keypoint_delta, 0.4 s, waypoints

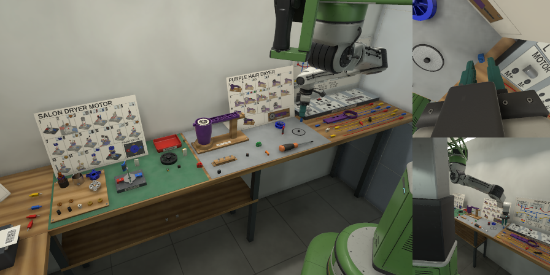R 526 737 1348, 0 100 0, 26 0 97, 24. Base. Camera 793, -2 55 84, 100 3 0

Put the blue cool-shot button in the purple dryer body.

R498532500504499500501499500 B500500500
